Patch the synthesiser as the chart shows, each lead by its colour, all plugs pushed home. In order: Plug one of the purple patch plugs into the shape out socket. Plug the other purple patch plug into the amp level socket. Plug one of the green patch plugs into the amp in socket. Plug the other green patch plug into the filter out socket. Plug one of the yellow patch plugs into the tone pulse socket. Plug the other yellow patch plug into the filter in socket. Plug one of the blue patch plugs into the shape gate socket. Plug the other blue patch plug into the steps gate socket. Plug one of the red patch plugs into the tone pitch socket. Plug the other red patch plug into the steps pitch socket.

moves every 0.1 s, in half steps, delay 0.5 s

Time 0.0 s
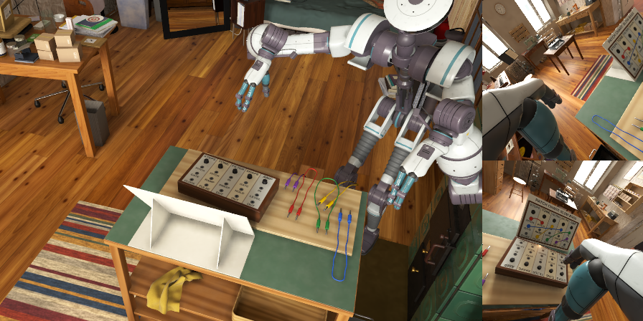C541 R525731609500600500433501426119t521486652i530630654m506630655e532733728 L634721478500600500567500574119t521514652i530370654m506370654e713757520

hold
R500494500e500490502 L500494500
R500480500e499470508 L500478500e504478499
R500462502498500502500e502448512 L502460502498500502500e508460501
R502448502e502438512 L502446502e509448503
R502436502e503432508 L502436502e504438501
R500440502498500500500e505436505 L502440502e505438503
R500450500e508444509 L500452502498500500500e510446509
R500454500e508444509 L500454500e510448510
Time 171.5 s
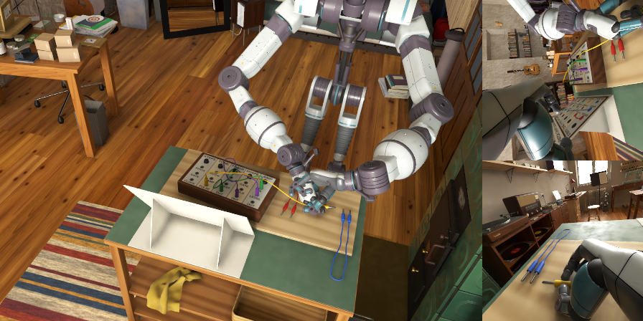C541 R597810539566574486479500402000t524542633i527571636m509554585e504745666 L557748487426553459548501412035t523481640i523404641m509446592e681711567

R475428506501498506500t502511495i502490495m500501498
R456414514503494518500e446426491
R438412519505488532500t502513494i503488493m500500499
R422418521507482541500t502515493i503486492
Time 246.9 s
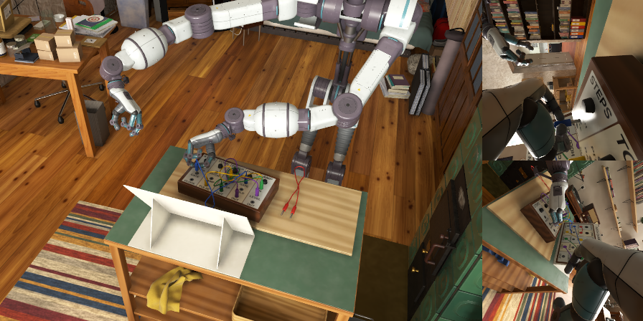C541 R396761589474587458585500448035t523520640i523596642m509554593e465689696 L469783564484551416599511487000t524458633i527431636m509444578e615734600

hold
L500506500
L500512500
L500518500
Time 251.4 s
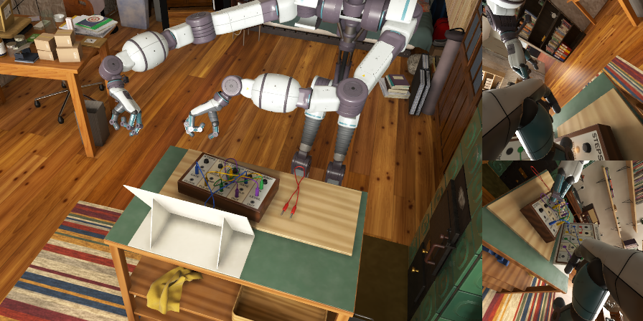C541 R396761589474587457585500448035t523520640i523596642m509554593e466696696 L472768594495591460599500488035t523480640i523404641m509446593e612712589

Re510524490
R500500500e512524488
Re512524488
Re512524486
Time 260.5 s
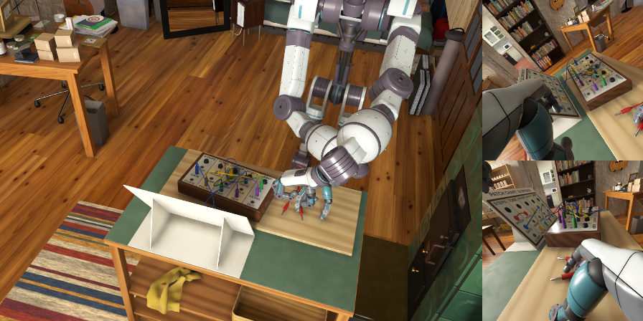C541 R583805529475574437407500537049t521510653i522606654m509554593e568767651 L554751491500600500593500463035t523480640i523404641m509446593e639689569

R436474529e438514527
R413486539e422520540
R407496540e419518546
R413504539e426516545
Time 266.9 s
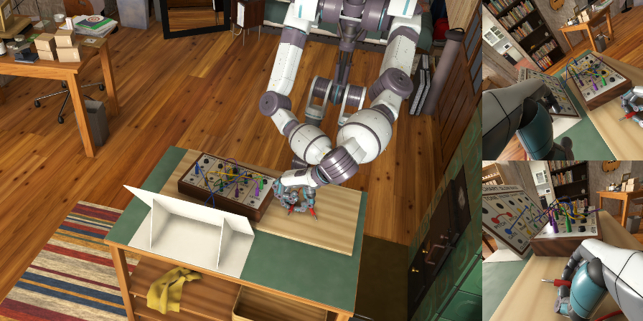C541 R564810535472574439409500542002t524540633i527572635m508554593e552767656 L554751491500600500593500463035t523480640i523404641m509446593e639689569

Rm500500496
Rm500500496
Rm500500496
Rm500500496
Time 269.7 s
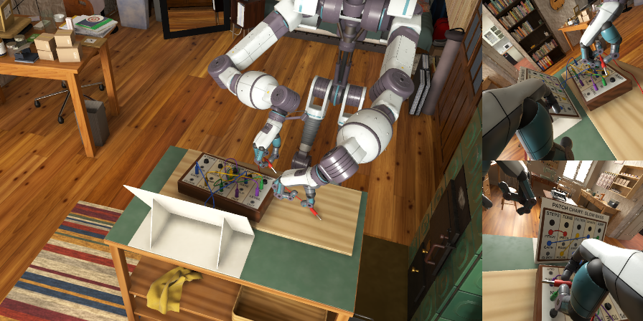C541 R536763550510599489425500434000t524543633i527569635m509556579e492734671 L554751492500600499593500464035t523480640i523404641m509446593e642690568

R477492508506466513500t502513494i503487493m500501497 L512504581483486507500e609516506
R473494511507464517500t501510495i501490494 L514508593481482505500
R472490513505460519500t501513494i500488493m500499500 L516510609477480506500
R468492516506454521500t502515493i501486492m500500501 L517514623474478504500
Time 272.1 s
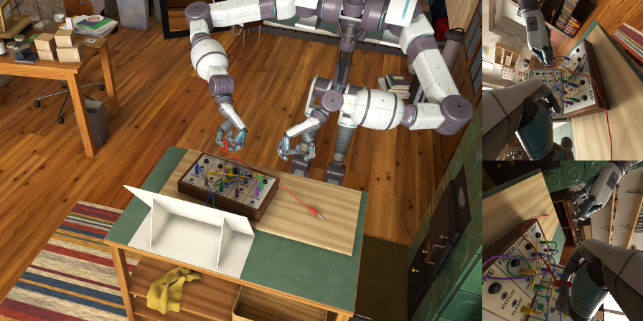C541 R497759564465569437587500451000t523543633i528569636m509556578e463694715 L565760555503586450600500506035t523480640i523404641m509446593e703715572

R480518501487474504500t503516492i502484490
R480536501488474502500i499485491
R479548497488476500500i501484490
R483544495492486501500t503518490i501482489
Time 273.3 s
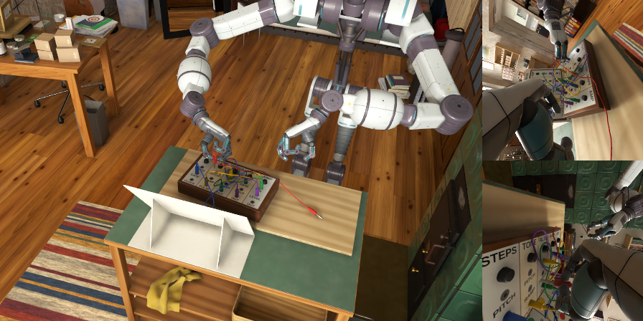C541 R488774565494552415600500493000t524543633i528569636m509556578e469714719 L564761555503587450600500506035t523480640i523404641m509446593e703715572

R501506506497500494500
R504520511496500487500
R504530513496500487500t502511495i502490494e516544513
R501528508t502513494i502488493e518542509
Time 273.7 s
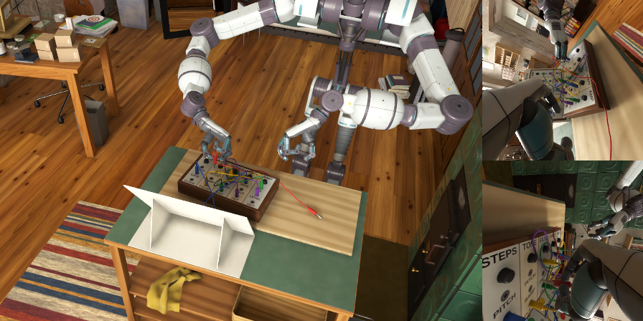C541 R488774565494552415600500492000t524543633i528569636m509557577e469714719 L565761555503587450600500506035t523480640i523404641m509446593e703715572

R500520502500500498500e511526504
hold
Rt502509496i502491495
hold
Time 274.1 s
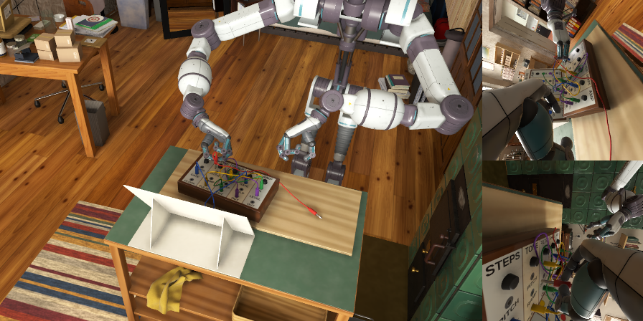C541 R489777567497551414600494492000t524543633i528569636m509556578e470716720 L565761555503587450600500506035t523480640i523404641m509446593e703715572

hold
hold
R500502500
R502504500504500499500
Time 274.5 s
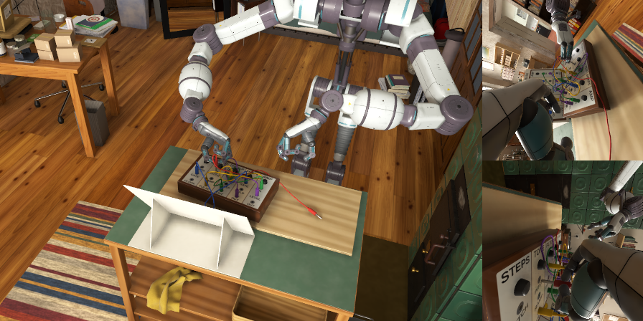C541 R489780567498551414599492493000t524543633i527569636m509556578e472722721 L565761555503587450600500506035t523480640i523404641m509446593e703715572

R502506500
R500504500
R500506500
R500506500
R500508500
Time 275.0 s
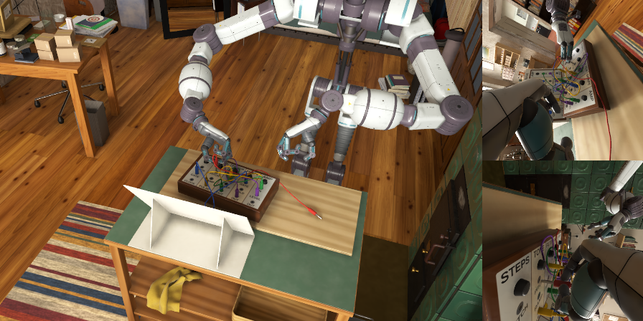C541 R489780567498551414599492492000t524542633i528569636m509556578e472722721 L565761555503587450600500506035t523480640i523404641m509446593e703715572

R500508500
R500508500e506510501
Re504510501
hold
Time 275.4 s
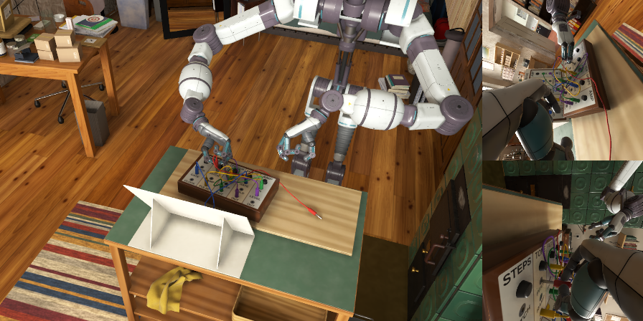C541 R489781567498552415599492492000t524542633i528569636m509556578e472722720 L565761555503587450600500506035t523480640i523404641m509446593e703715572

hold
hold
hold
hold
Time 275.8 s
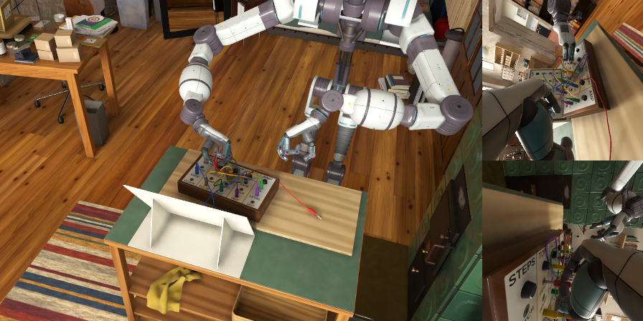C541 R489783567498552415599492492000t524542633i528569636m509556578e473724720 L565761555503587450600500506035t523480640i523404641m509446593e703715572

R500502500
R500506500
R500512500
R500516500
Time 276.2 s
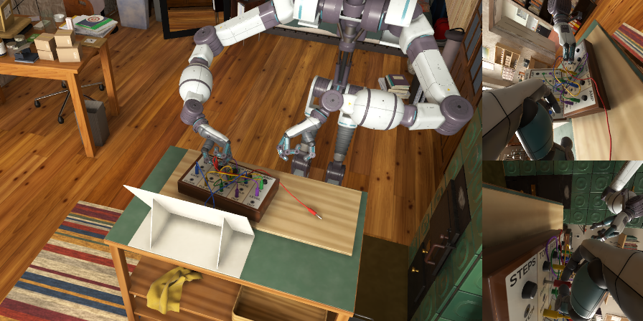C541 R489783567498552415599492492000t524542633i528569636m509556578e473724720 L565761555503587450600500506035t523480640i523404641m509446593e703715572

R500520500t502512495i502489494
R500522500t502514494i502487493
R498522500t503516492i503485491
R500526500t503517491i503484490
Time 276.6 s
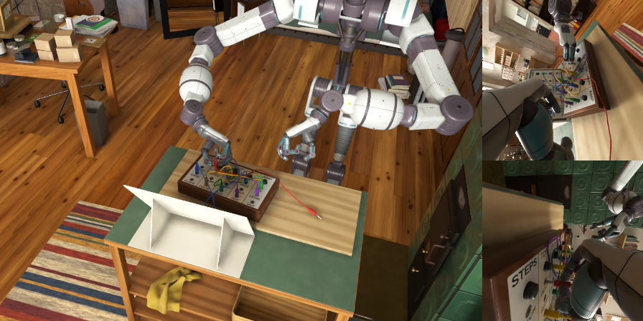C541 R489784567498552415599492492000t524542633i528569636m509556578e473725720 L565761555503587450600500506035t523480640i523404641m509446593e703715572

R500528500502500502500t504519490i504482488
R500532500t505520490i504481488
R500526500
R500520500
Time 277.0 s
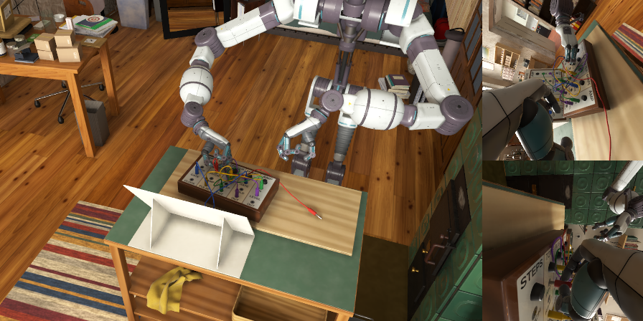C541 R490786567498552415599492492000t523543633i527569636m509556578e474726720 L565761555503587450600500506035t523480640i523404641m509446593e703715572

hold
hold
hold
R500510500t504514494i503486492
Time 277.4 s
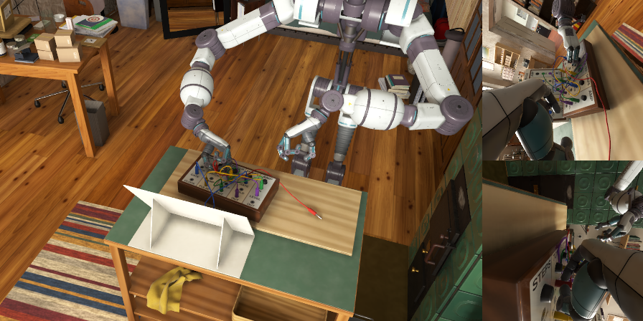C541 R489789567497552415599492492000t522543632i527570636m509556578e475728719 L565761555503587450600500506035t523480640i523404641m509446593e703715572

R500502500t501504498i501495498
Rt500499500i498500500
R500498502i496501500
R500480514t501499500i499501500
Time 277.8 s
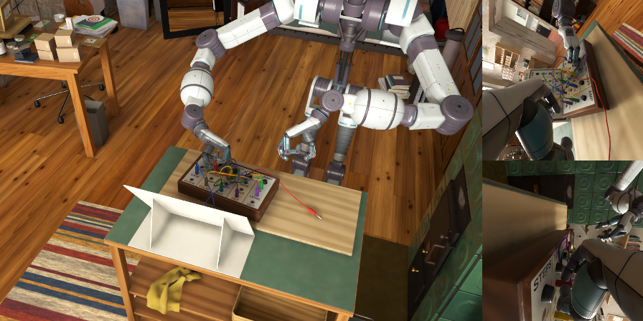C541 R489790567497552415599492492000t521543632i527570636m509556578e475728719 L565761555503587450600500506035t523480640i523404641m509446593e703715572

R501462530502500500500t501499500i500501500
R502446550510498500500t500497500i499504499m500500502e472438541
R502440562518498501500t501493500i499509499m500499506e464416541
R502442562533498503500t502490500i499511499m500500507
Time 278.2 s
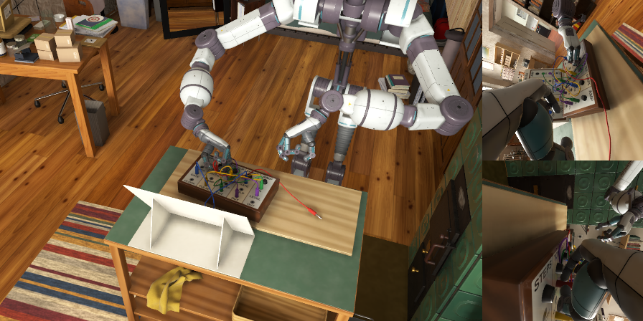C541 R489790568498553415599492492001t520542633i528570636m509556578e475728719 L564761555503587450600500506035t523480640i523404641m509446593e703716572

R506458562547496502500t502489501i498511500m500500507
R506460558553496501500t501489501i498511500m500500507
R503466556555498503500t500489506i498511501m500499506
R502470548549498504500t498490510i498510506m500499505
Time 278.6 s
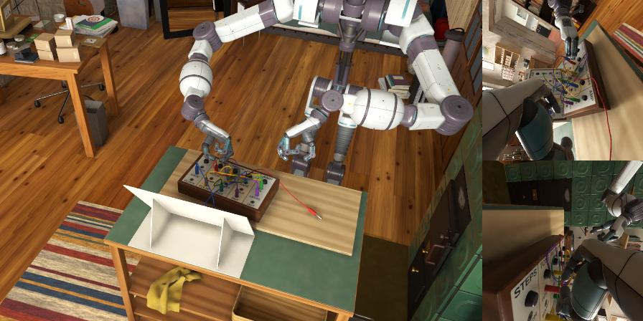C541 R490781575497557418599493492004t521540633i527573636m509556579e472721725 L565760555503586450600500506035t523480640i523404641m509446593e703715572

R502476538539498502500t497494508
R502488524524500500500t497498502
R499496508t499501498
hold
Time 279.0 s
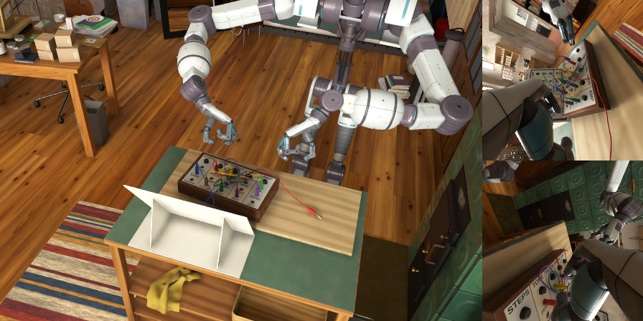C541 R491772589498580439600497492024t523526634i525588636m509555589e465703729 L565761555503586450600500506035t523480640i523404641m509446593e703715572

R500502498502498500500t503501499
hold
hold
hold
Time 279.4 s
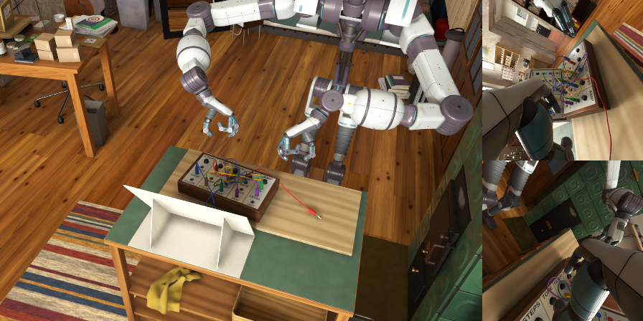C541 R492768597497591459600500492035t520519642i523596641m509554593e464698727 L565761555503587450600500506035t523480640i523404641m509446593e703715572

Re502508502
Re507522505
Re509534505
Re511538504
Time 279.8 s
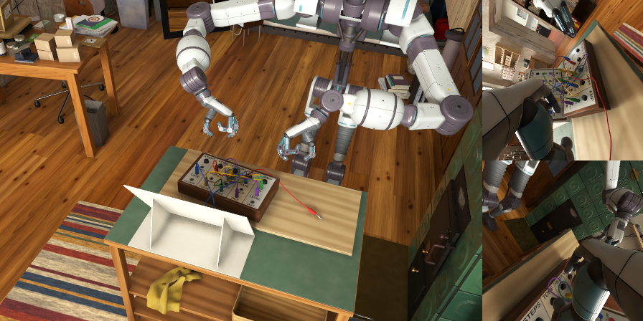C541 R492768597497591460600500493034t523520640i523596641m509554593e464698726 L565761555503587450600500506035t523480640i523404641m509446593e703715572

Re513540504
Re513540504
Re515544504
Re516548501
Re518548501
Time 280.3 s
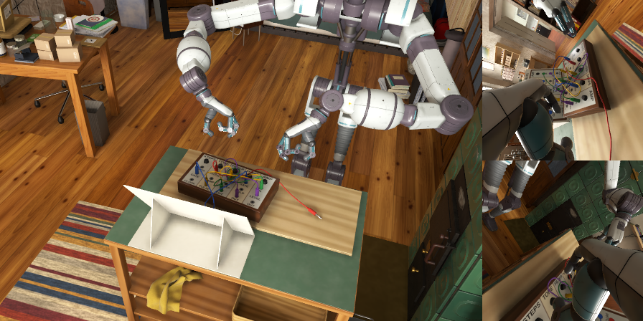C541 R492768597497591460600500493034t523520640i523596641m509554593e465702726 L565760555503586450600500506035t523480640i523404641m509446593e703715572

R500500500e522550498
Re524552496
Re527554493
Re527554493
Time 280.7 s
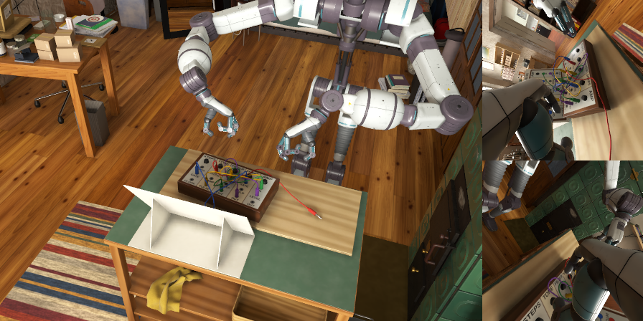C541 R492769597497592460600500493034t523520640i523596641m509554593e468711727 L565761555503587450600500506035t523480640i523404641m509446593e703715572

hold
hold
hold
hold
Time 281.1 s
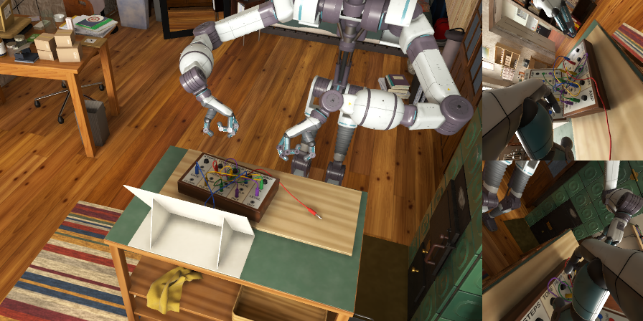C541 R491768597497591459600500493034t523520640i523596641m509554593e472722727 L565760555503586450600500506035t523480640i523404641m509446593e703715572

hold
R510484512t500500498i500499498 L480496491500502500500
R527466526500502500500t501504493i501496494 L458490481500508500500
R552452530506514499500t501507493i502493494 L432482467500518500500
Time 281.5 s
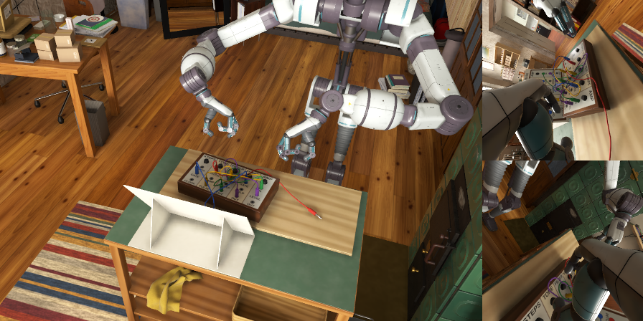C541 R492768597497591460600500493034t523520640i523596641m509554593e476729726 L565761555503587450600500506035t523480640i523404641m509446593e703715572

R575450526512526498500t501509496i502491497 L416478459500528500500
R588460507517540495500t500509499i501490499 L401476452500536500500
R590474491521552492500i500495500e505512481 L396476447500540500500
R587488477522556488500t500504500i500496500 L391476445502542500500
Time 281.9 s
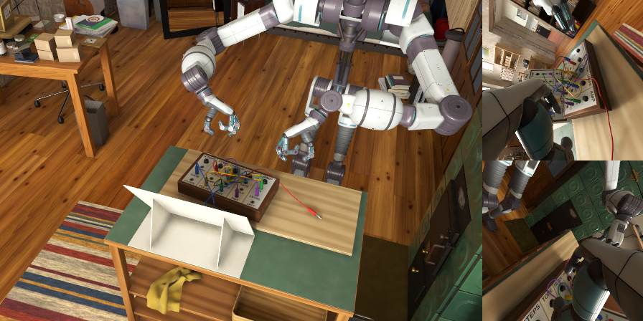C541 R493766598497591460600500493033t523521639i523595640m509554593e475728726 L562760554502587450600500505035t523480640i523404641m509446593e702715571

R580494470520556486500t501500500 L389476444502542502500
R576502467518556485500t500501500 L389476446500542502500
R573506465517558483500 L392478447500542502500
R573510463515558481500t500502499i501496499m500500499 L394480447500540502500
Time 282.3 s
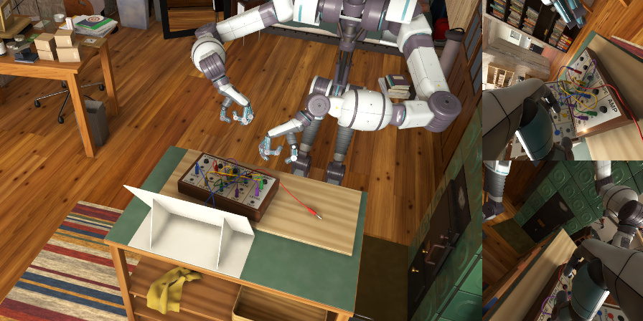C541 R509757602490595471595501470017t524531633i525584635m509554593e473723731 L543755546492586450599499483035t523480640i523404641m509446593e688709567

R572512459513556482500t500500499i500499500m500500501 L400486450498538502500
R570518458511556480500t500501500i500501500 L416496459498532500500
R568520456509558478500m500500501 L434500469498526500500
R567524454506558477500i500501500 L454506479498516500500
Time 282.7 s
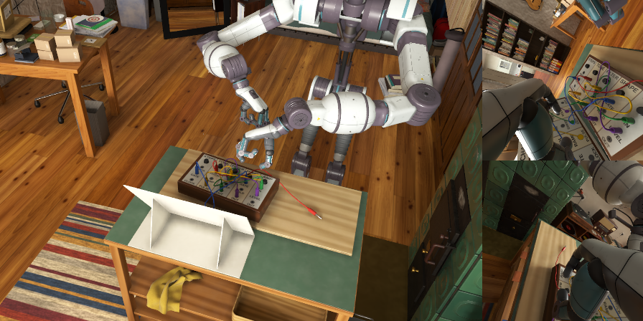C541 R526756597491599490575500434014t524534633i526581635m509554593e476730721 L519751534478587456589499454035t523480640i523404641m509446593e666701565

R567528452504556475500 L472510489498508500500
R567532450502556475500e582578468 L488508492
R566536446500558476500
R566540444498558476500
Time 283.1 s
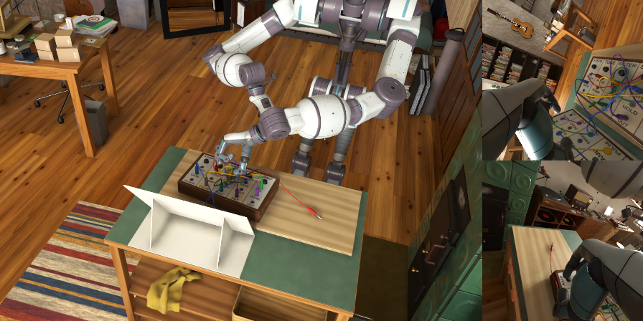C541 R541759588504600502541500409012t524535633i526581635m509554593e484741710 L498748525467587464574500432035t523480640i523404641m509446593e637699572

R563546443496556478500
R561552439492556479500
R558560435488558480500
R557572428486558480500
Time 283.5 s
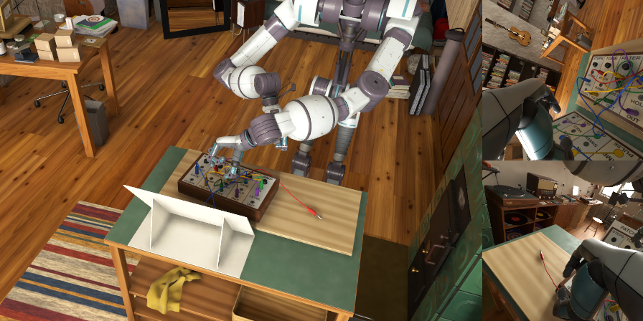C541 R556765578523597500500500400012t524535633i526581635m509554593e498755701 L493750523464587466569500428035t523480640i523404641m509446593e623697578

R554580422487556482500
R544586424487546486500e603532487
R530588428488536492500e536506476
R512580439491522497500e495490470
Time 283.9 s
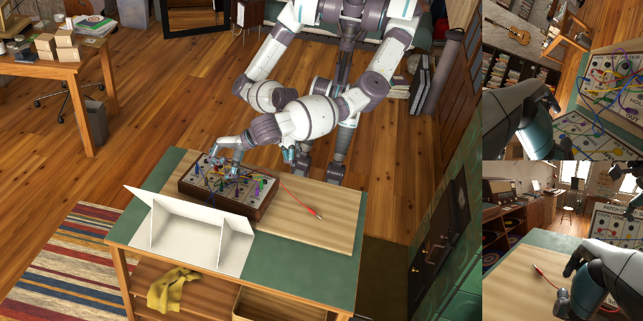C541 R569774564537592484459501409012t524535633i526581635m509554593e520771696 L493750523464587466569500428035t523480640i523404641m509446593e623697577

R502572451496510499500e498492476
R496552466
R496536478
R498520490
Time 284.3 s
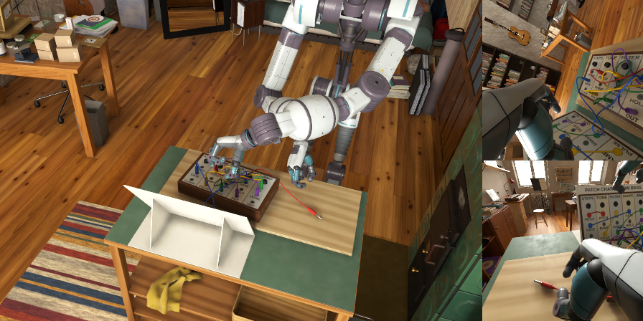C541 R579790547539584463430501429012t524535633i526581635m509554593e546782693 L493749523464587465570500428035t523480640i523404641m509446593e623697577

hold
R498502500
hold
hold
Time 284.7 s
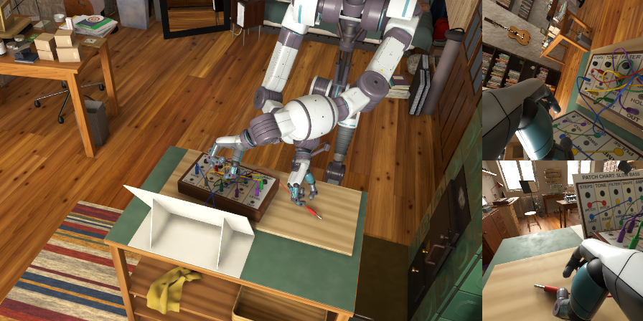C541 R579802538537583458425500434012t524535633i526581635m509554593e546780688 L493750523464587465570500428035t523480640i523404641m509446593e623697578

hold
R502502500e495498497
R506504497e488496492
R507506495e486492488
